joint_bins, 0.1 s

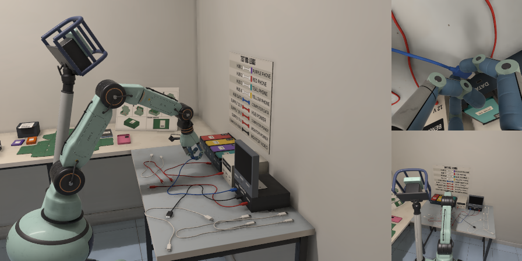R joints -16 14 91 1 50 -14, 535 162 63, 20 13 -97, 85 47 24, 23, tips 0 28 100, 14 5 136, -14 5 137. Torso joints 74. Base. Camera 171 -1407 710, 22 93 -30, 97 -24 -2

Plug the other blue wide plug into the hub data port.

130 134 120 122 130 155 14 128 128 128 128 128 128 128 128 128 128 128 128 128
